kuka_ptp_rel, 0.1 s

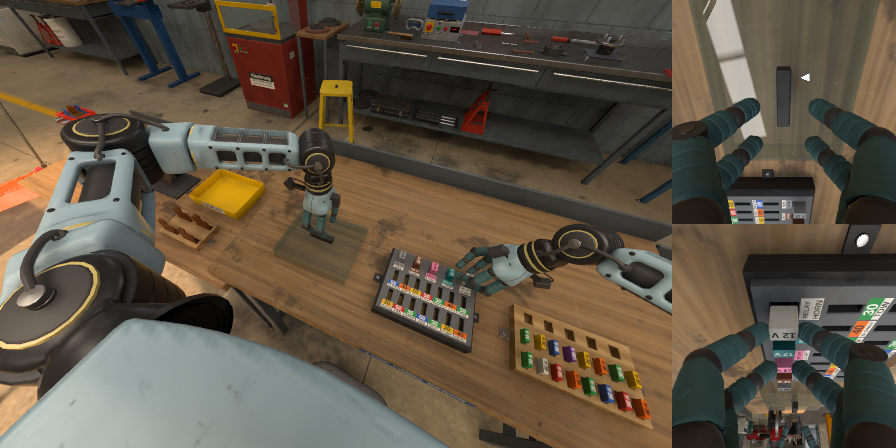R joints 90 49 -109 97 -69 54 33, 480 -132 77, -3 45 -89, -100 -7 0, 20, tips 19 -18 132, 19 18 131, -19 14 130, -19 -14 130. L joints 92 63 -101 117 -94 81 57, 424 241 113, 0 0 -100, 100 6 0, 38, tips 19 27 131, 19 -27 131, -19 -27 131, -19 27 131. Torso joints 773. Base. Camera 120 36 586, 54 29 -79, 47 -88 0

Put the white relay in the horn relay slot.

R: PTP_REL {A1 -0.18, A2 -0.10, A3 -0.03, A4 -0.12, A5 -0.06, A6 -0.15, A7 -0.06}
R: GRIP(20.3)
R: SET_thumb({thumb_x 0.0, thumb_y -2.0, thumb_z -0.4})
R: SET_index({index_x 0.0, index_y 2.1, index_z -0.4})
L: GRIP(37.9)
